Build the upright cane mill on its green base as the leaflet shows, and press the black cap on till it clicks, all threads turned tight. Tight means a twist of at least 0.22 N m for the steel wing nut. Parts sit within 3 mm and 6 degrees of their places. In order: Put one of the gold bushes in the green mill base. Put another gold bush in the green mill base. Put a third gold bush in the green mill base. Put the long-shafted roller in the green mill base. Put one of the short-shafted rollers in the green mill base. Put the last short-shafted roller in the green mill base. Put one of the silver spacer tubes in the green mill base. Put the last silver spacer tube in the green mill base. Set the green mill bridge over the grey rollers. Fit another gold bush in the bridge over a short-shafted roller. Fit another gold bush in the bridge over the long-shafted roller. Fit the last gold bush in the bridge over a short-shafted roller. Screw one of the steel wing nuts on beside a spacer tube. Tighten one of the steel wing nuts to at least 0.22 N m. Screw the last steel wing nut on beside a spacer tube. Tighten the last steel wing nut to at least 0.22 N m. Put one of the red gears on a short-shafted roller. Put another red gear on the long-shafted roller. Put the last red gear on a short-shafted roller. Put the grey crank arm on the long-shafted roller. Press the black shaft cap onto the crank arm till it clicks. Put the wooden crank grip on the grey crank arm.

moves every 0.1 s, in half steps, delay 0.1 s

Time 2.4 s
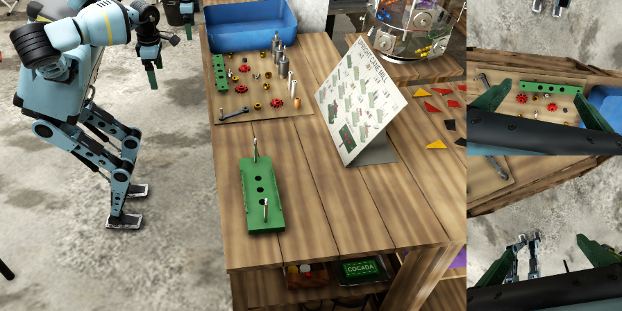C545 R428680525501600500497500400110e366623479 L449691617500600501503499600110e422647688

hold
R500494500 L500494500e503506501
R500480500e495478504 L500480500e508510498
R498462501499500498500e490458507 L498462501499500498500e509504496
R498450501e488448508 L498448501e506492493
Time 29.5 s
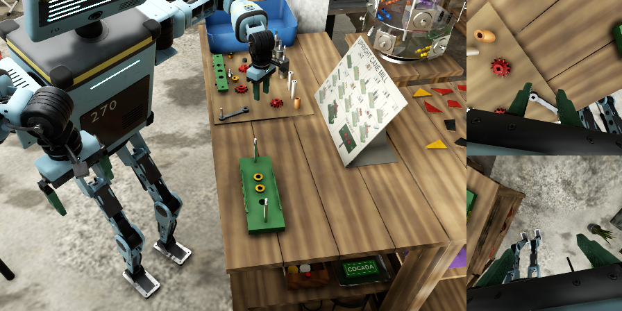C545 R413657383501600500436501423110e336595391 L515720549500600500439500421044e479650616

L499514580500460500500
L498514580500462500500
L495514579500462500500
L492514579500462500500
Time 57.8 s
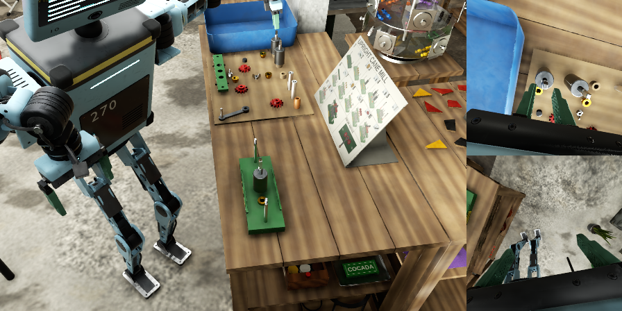C545 R412657383501600500436500423110e336595391 L540713664510599501511500401028e470652621

L507544497
L504536498
L500520500
hold
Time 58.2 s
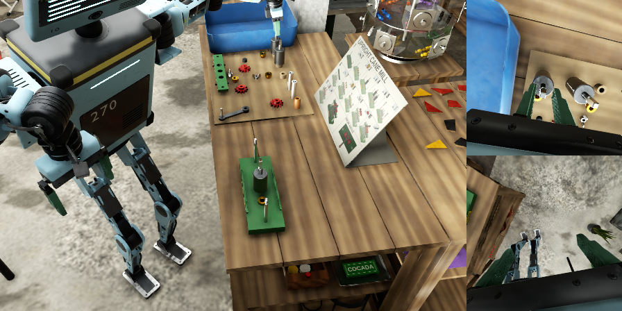C545 R413657383501600500436500423110e336595391 L541722664510599502508501400028e473654620

hold
hold
L500500500500500500472
hold
hold
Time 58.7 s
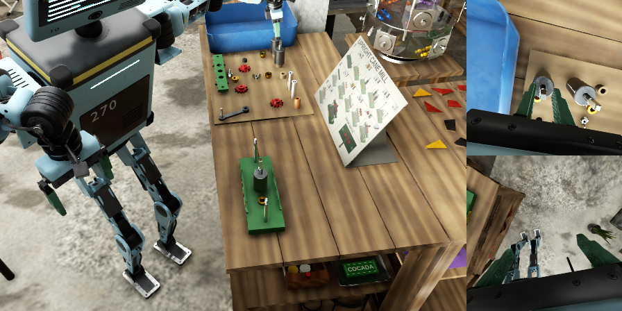C545 R413657383501600500436500423110e336595391 L541722664510599502508501400014e472654620

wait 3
L500498500
L500494500
L500488500
L499480498
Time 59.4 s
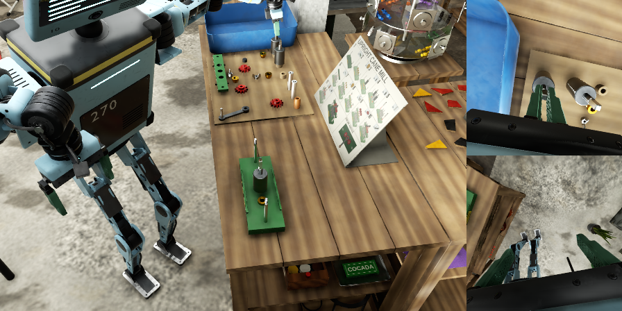C545 R413657383501600500436500423110e336595391 L542722664510599501508501400009e472654620

L499456498e492494506
L498434496
L497412484
L493392470
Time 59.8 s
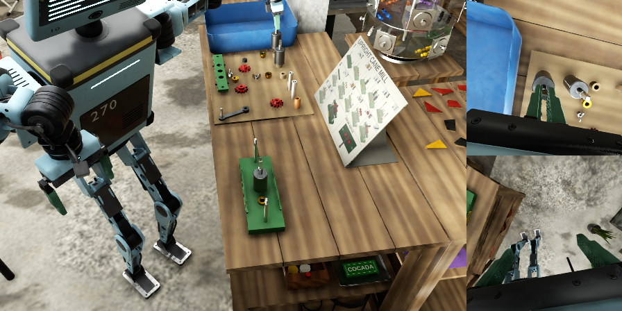C545 R413657383501600500436500423110e336595391 L541710663510600502508501400009e469651622

L492384460500498500500e465472514
L491394451
L490408436499498498500
L488424422499498498500
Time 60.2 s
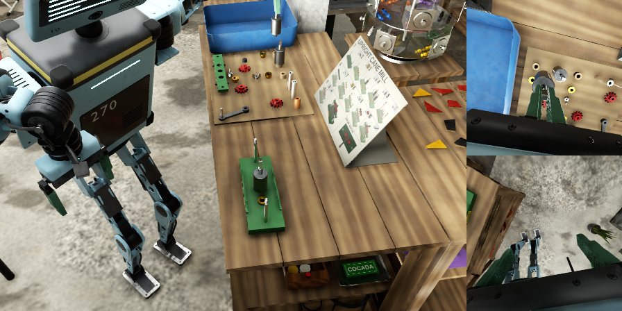C545 R413657383501600500436500423110e336595391 L539688652509600502510502400009e462645625

L484450404499496498500
L481474392e464502512
L481488388497496499500
L483494387497496499500
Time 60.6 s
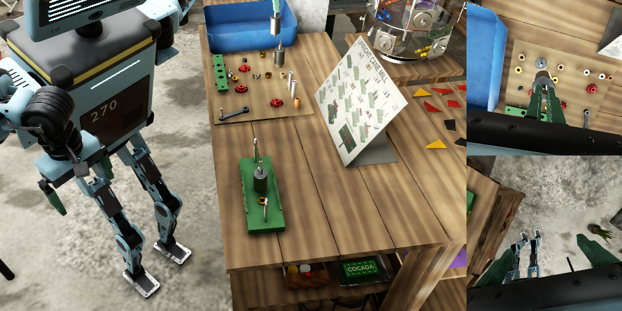C545 R413657383501600500436500423110e336595391 L536682631510599503512501401009e455644628

L480496386498496501500
L480496386e504504500
L480496386498496501500e508506498
L482496385e515502495
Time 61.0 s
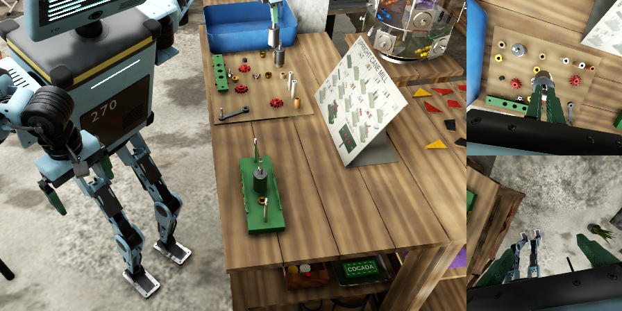C545 R413657383501600500436500423110e336595392 L532681607510599503515501401009e454644628

L483498387498496501500e527504492
L482496385e534502488
L482496385500496500500e543502484
L481496388500496500500e551506481
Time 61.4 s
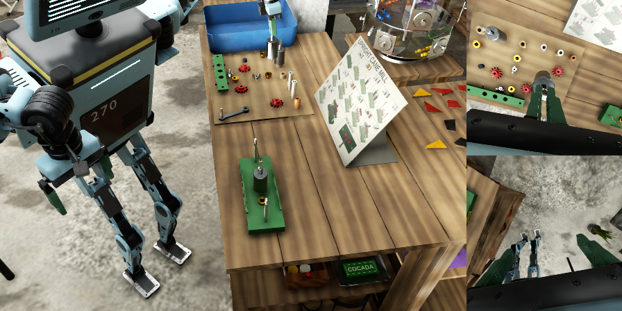C545 R413657383501600500436500423110e336595391 L528682584510599503518502402009e461645626

L480494386498496501500e561508474
L481496388498496501500e566506467
L481498388500496500500e572510460
L481494388
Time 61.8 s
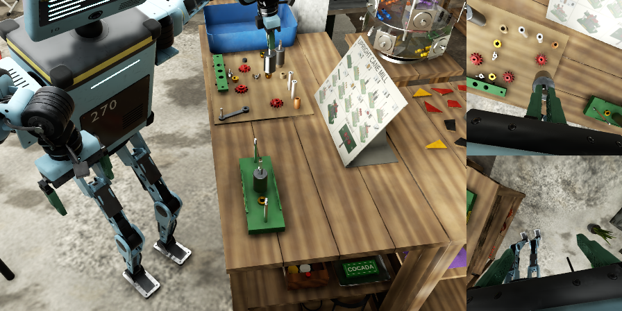C545 R413657383501600500436500423110e336595391 L524682560510599504521501402009e475646619

L479494388498498501500
L480496390498496501500
L480496390500496500500
L482494389500496500500
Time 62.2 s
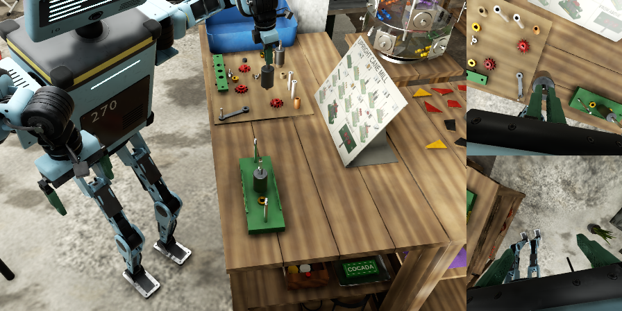C545 R413657383501600500436500423110e336595391 L520682536510599504524501403009e492650605

L481494388500496500500e572514409
L481496388498496501500e564504400
L480494390498496501500e555504400
L480496390500496500500e548494398
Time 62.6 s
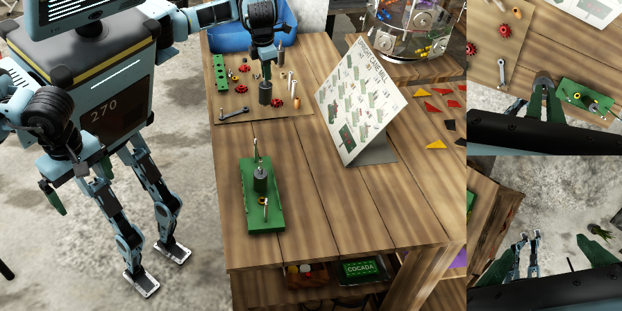C545 R413657383501600500436500423110e336595392 L516682512509600503527501404009e506652583

L480496390e538474401
L479496388500496500500e529460401
L480504390e520460400
L481520397500496500500e512472408
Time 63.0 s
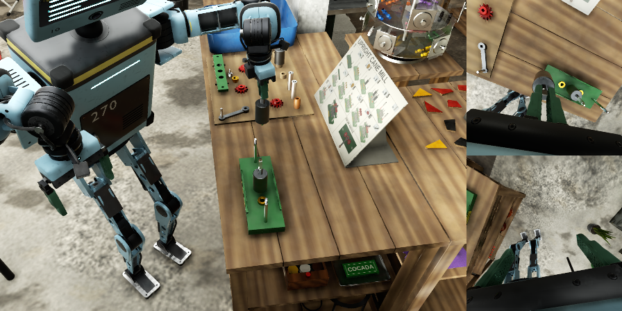C545 R413657383501600500436500423110e336595391 L512683489509599504529502404009e513646562

L485546410e508498417
L488572426500498500500e505524436
L490590445e502538448
L492590455500498500500e500540462
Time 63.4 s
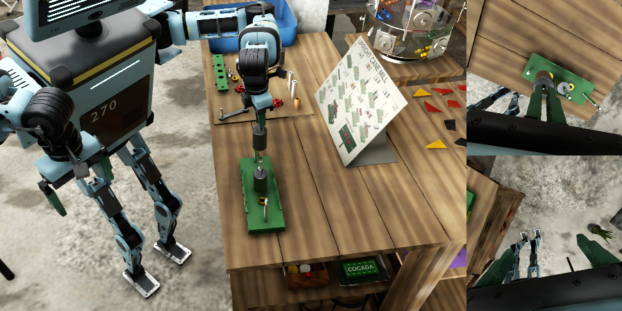C545 R413657383501600500436500423110e336595391 L509698472510599504531501405009e514649546

L494578468e499536470
L494556477e498528477
L497526488e499514489
Le499502498
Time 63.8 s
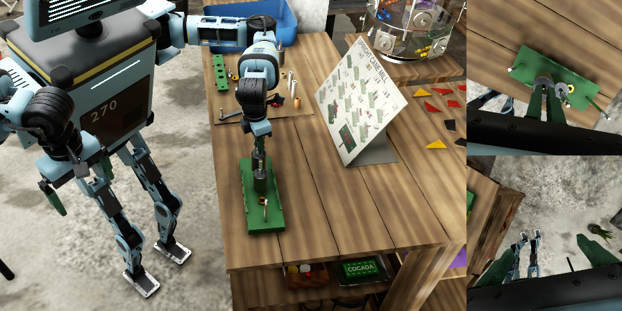C545 R413657383501600500436500423110e336595391 L508711466510599505532501405009e514655541

hold
hold
L498512501
L498526501497500499500
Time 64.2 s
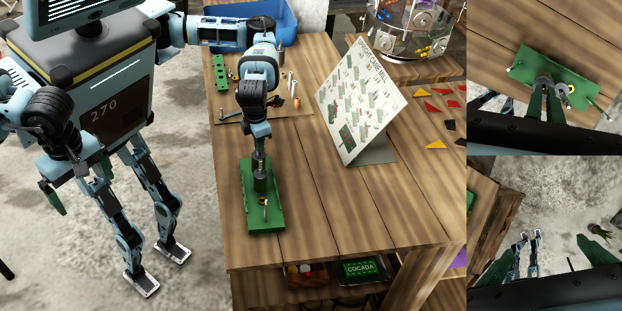C545 R413657383501600500436500423110e336595391 L508712467510599504532501405009e514655541

L499526503
L499518503
L500514500
L497514499
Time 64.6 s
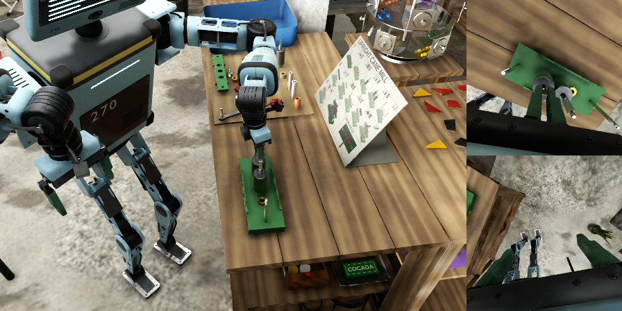C545 R413657383501600500436500423110e336595391 L508718467510599503532500405009e514658542

L497506499
hold
hold
L500500500500500500519
hold
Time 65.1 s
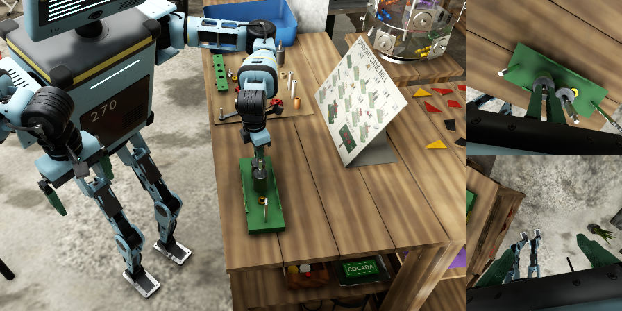C545 R413657383501600500436500423110e336595391 L508719467510599504532500405009e514659541

hold
hold
hold
hold
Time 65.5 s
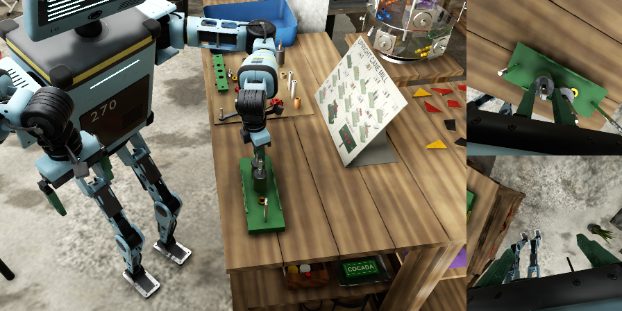C545 R413657383501600500436500423110e336595391 L508719467510599504532500405028e514659541

L498486501
L500458500
L505442520
L511448552500502500500
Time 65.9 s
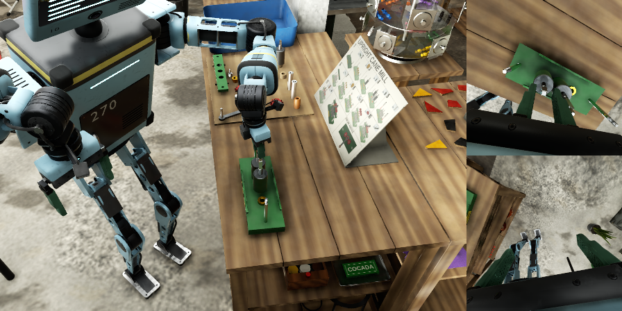C545 R413657383501600500436500423110e336595391 L508712468510599504532500405028e514656543

L516466583
L520484601499504503500e495486604
L520498605e487490610
L521502607501504502500
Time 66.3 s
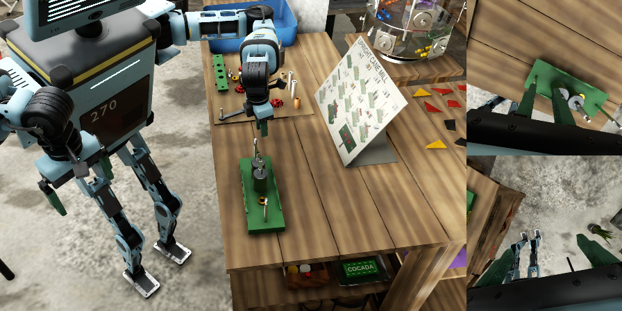C545 R413657383501600500436501423110e336595391 L512708488509600503530500404028e513653564

L521502607501504502500
L521502607502504504500
L520502605
L522502604501504502500
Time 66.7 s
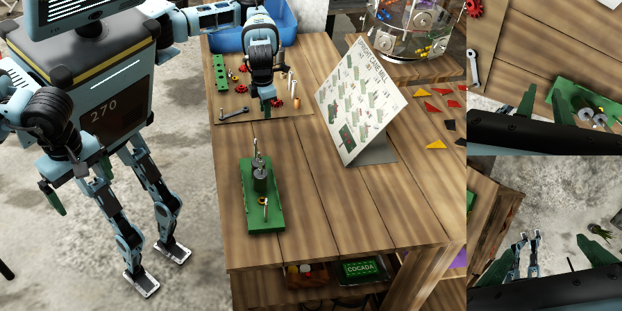C545 R413657383501600500436501423110e336595391 L517708511508600503527501404028e505653586

L521502607
L521502607499504503500
L521502607
L521502607501504502500
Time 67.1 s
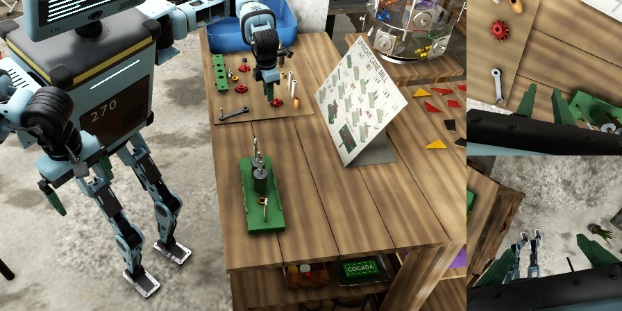C545 R413657383501600500436501423110e336595391 L521709534506600502524500403028e491652605

L521502607501504502500
L523502606501504502500e434498557
L523502606
L520502605501504502500
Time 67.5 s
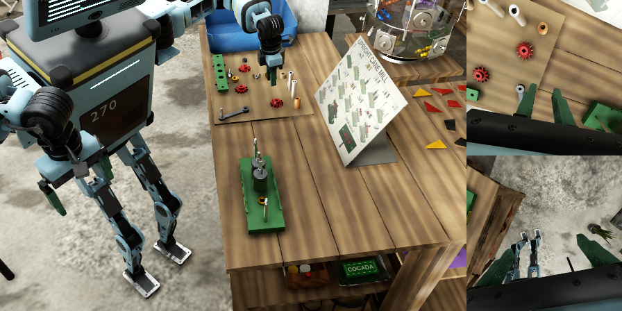C545 R413657383501600500436501423110e336595391 L526709557505600502521501402028e477651618

L521502607501504502500
L520502605
L521502607500504500500e452500525
L521502607501504502500e462502518
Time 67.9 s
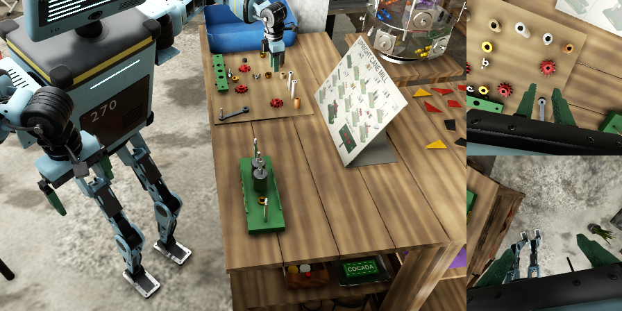C545 R413657383501600500436501423110e336595391 L530710580504600501519501402028e466650624

L521502607501504502500e471500513
L521502607501504502500e476500509
L523500606e481498507
L520504605501504502500e495502503
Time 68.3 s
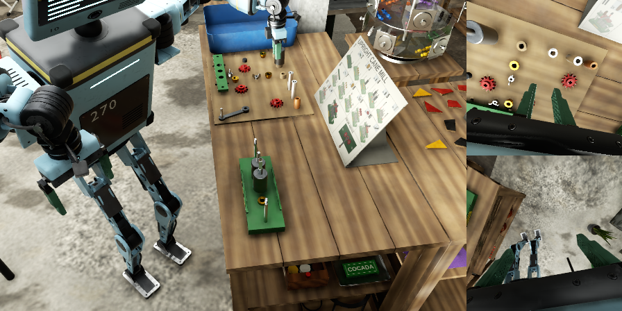C545 R412658383501600500436500423110e336595391 L535711602502600501516501401028e460650626

L520500605e496498502
L520506605501504502500e505500497
L521508607501504502500e521504493
L522506604501504502500e528504489
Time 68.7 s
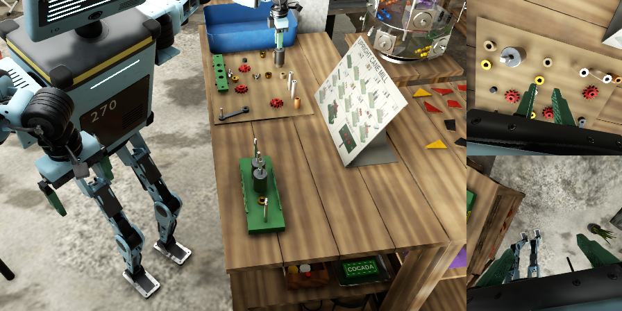C545 R413657383501600500436500423110e336595391 L539711625501600500513500401028e462650626

L519510593501504502500e529508487
L514510573e527502487
L510508546e522502490
L504504518
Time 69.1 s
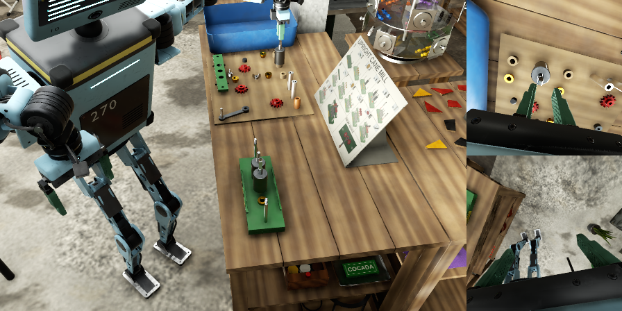C545 R413657383501600500436500423110e336595391 L542713641499600500511500401028e468651623

L502500504
hold
hold
L502522499500504500500
L502542499500506500500
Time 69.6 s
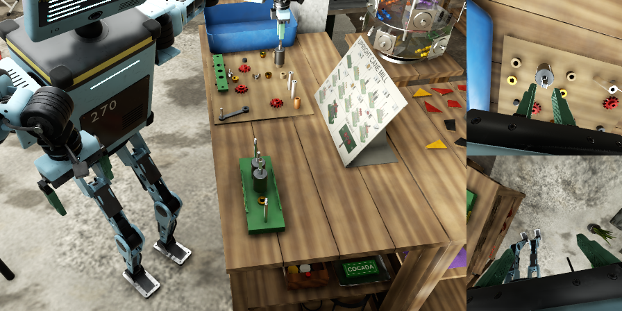C545 R413657383501600500436500423110e336595391 L543714642500600500511500401028e468651623

L502544499
L502536499500502500500
L500520500
hold
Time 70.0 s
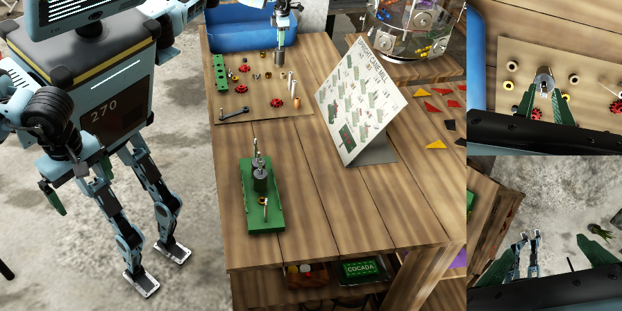C545 R413657383501600500436500423110e336595391 L543722642499600500508500400028e470652622

L500500500
hold
L500500500500500500472
hold
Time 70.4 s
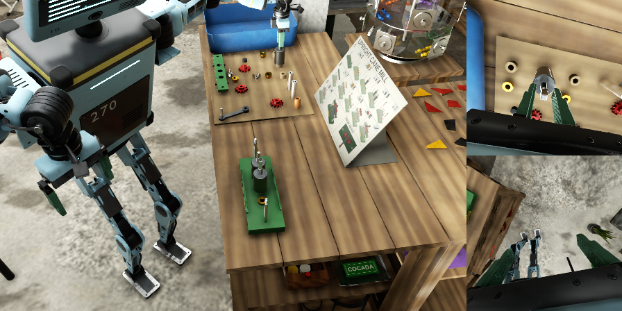C545 R413657383501600500436500423110e336595391 L543722642500600500508500400026e470652622

hold
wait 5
L500498500
L500494500
L500490500
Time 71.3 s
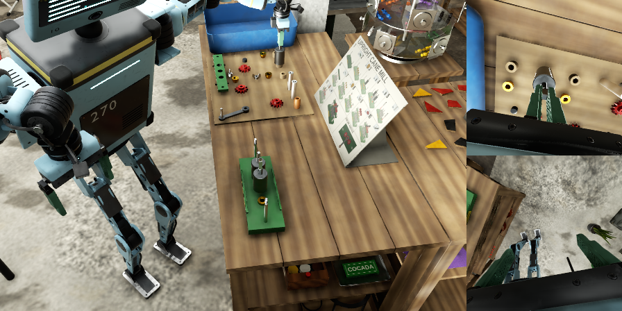C545 R413657383501600500436500423110e336595391 L543722642499600500508500400009e470652622

L499480498
L498456496
L498436490500502500500
L494426459500508500500e476494511
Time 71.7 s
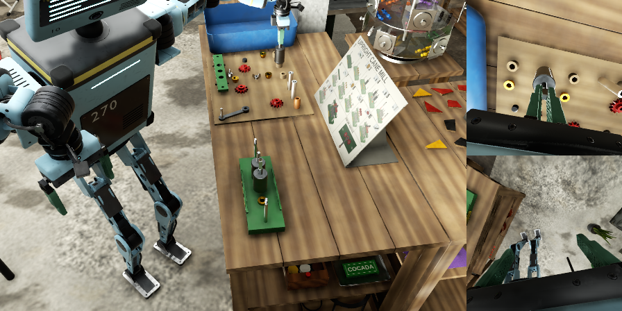C545 R413657383501600500436500423110e336595391 L543717641499600500508500400009e468650623

L489432424499514498500
L485444401499518498500
L480454395500520500500
L481458392498520501500
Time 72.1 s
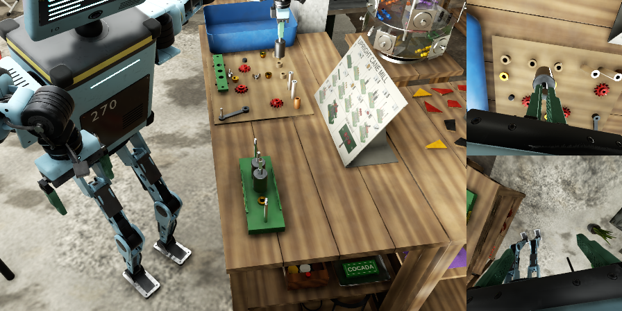C545 R413657383501600500436500423110e336595391 L540705625500600501497501400009e462649625

L481458392498520501500e498502501
L483460391500520500500e505506497
L484462389499520498500e511502495
L481468388497522499500e520500491
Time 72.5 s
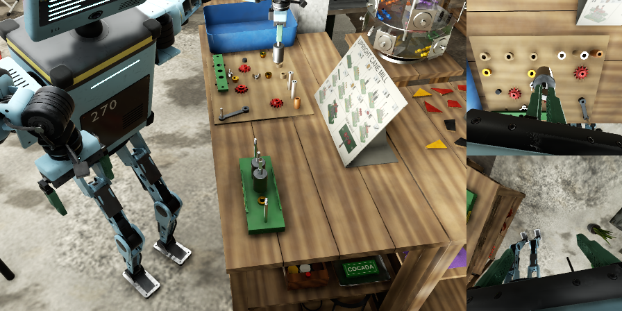C545 R413657383501600500436500423110e336595391 L536697603500600501483501402009e463649625

L481472388498522501500e531500486
L483474387500522500500e538502482
L481476388500520500500e545500477
L481476388500520500500e551502472
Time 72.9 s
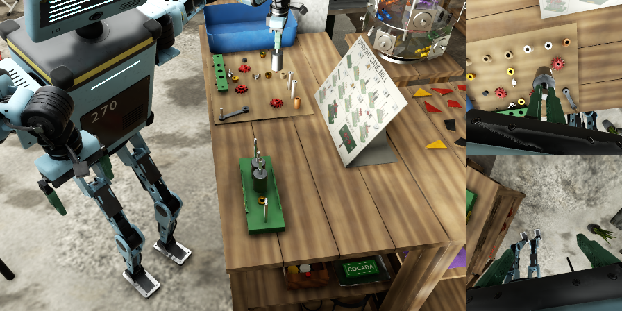C545 R413657383501600500436500423110e336595391 L532692579500600501467501406009e470649621

L479478388500522500500
L482476389497522499500
L482478389498520501500
L482476389500520500500
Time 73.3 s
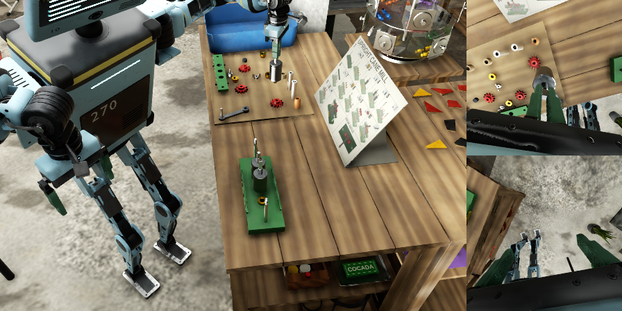C545 R413657383501600500436500423110e336595391 L528688556500600501453500412009e483649613

L481476388500522500500
L479478388500522500500
L480478390500520500500
L482476389500520500500e562494416
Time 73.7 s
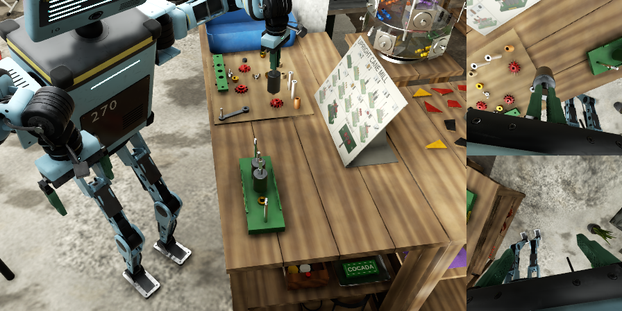C545 R413657383501600500436500423110e336595391 L524684532500600501440501420009e497650598

L482476389500522500500e556490412
L480476390500522500500e550490408
L480476390498520501500e543488403
L480478390498520501500e536488402
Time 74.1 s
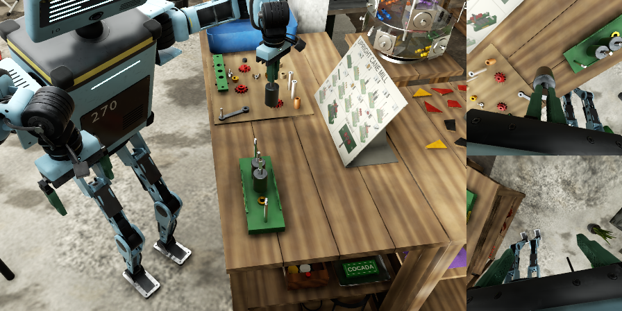C545 R413657383501600500436500423110e336595391 L521680508500600501428501431009e509648578

L480476390499522498500e528472399
L480478390499522498500e519464399
L480476390500520500500e511458400
L481476392500520500500e504462399
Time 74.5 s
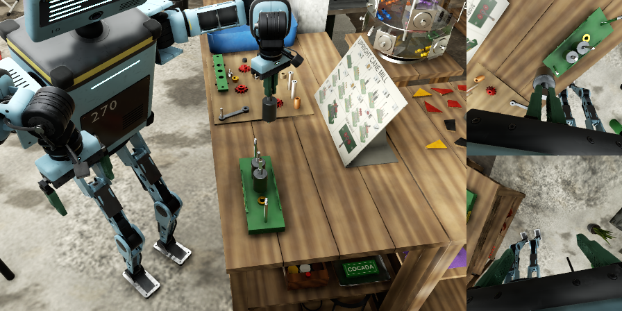C545 R413657383501600500436500423110e336595392 L517677485500600501418501443009e513641556

L482478389499520498500e498474395
L482482389499522498500e491480390
L481496392500522500500e485490397
L482528405500518500500e485508415
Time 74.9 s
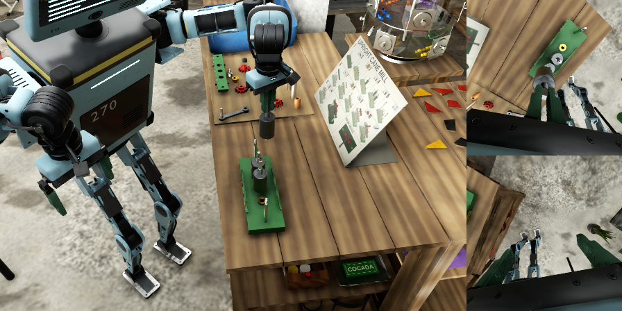C545 R413657383501600500436500423110e336595391 L513674461501600501410501456009e512637533

L486558423500514500500e487526433
L490582441500512500500e490538445
L494596454500510500500e493546461
L496604469500506500500e495550476
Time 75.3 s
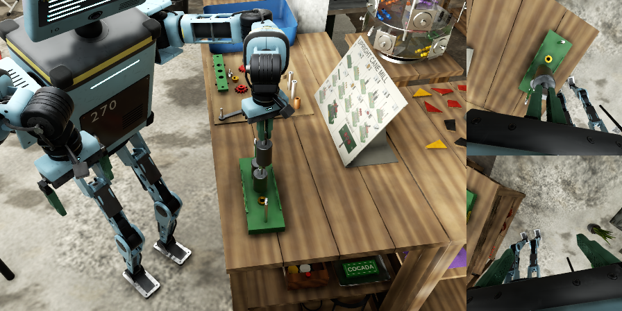C545 R413657383501600500436500423110e336595391 L510688445501600501406501466009e509645520

L497600484e498550486
L497586495e497542495
L501564502e499532498
L502530504500500500500e500516500
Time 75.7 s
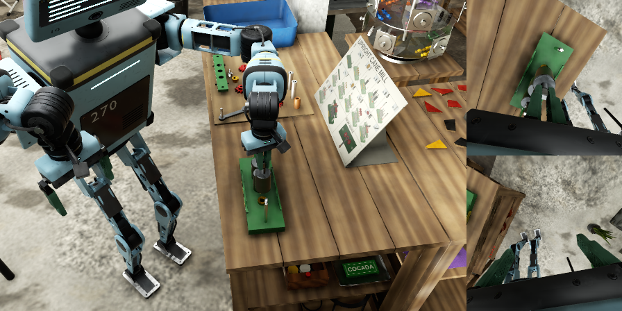C545 R413657383501600500436500423110e336595392 L509708441501600501405501468009e509654518

L499508503e500506500
Le500498500
hold
hold
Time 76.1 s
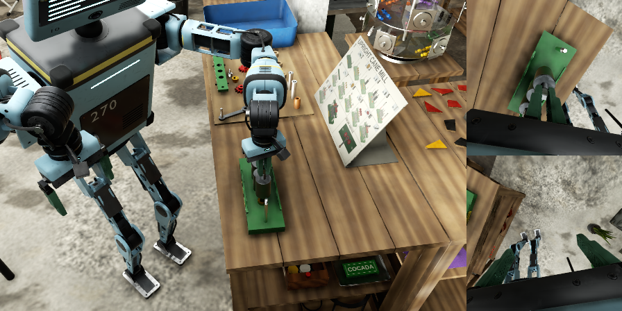C545 R413657383501600500436500423110e336595391 L509711441501600501405501468009e509655518

hold
L499510503
L499524503
L499528503
